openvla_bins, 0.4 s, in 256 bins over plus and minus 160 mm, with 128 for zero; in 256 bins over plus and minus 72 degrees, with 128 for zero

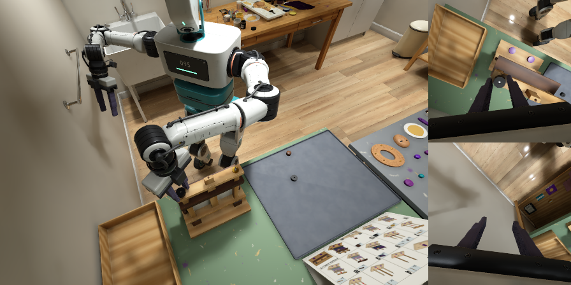R -497 -150 951, -9 80 59, 88 34 -33, 66. L -104 152 621, 9 58 81, 54 -71 45, 37. Base. Camera 906, -8 -58 -81

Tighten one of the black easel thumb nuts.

128 128 128 128 128 128 132 128 128 128 123 94 81 74 128 128 128
